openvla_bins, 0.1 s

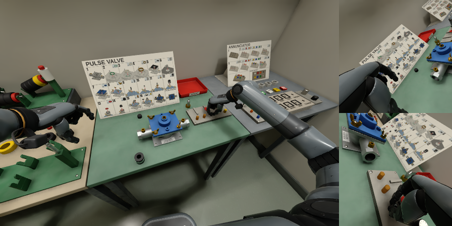R 249 -1 704, 0 70 71, -85 -37 37, 0, tips 16 36 123, 24 58 125, 6 44 71, -13 41 62. L -290 47 400, 3 56 83, -10 83 -55, 46, tips 17 -4 124, 27 -89 125, 6 -44 75, -13 -40 66. Base. Head -8 45. Camera 535, 0 -71 -71

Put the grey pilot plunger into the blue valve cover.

128 128 128 128 128 128 0 128 128 127 128 128 128 128 128 127 128 128 127 128 128 128 128 128 128 123 128 128 128 128 128 128 128 128 128 128 128 128 128 128 128 128 128
